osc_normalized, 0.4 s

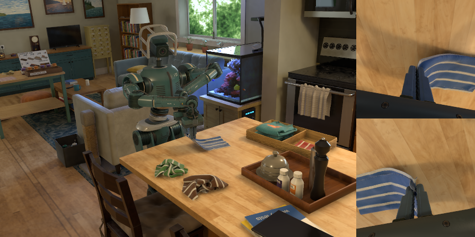R 519 -119 94, -11 7 -99, -27 -96 -4, 7. L 424 -97 92, 18 -3 -98, 28 96 2, 3. Base. Camera 1956 -1214 843, -77 54 -33, 58 81 -5

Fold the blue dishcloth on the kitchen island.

[-0.015, 0.076, 0.293, -0.007, 0.012, -0.167, 1.00, 0.011, 0.127, 0.292, -0.001, -0.004, -0.161, 0.99, 0.000, 0.000, 0.000]
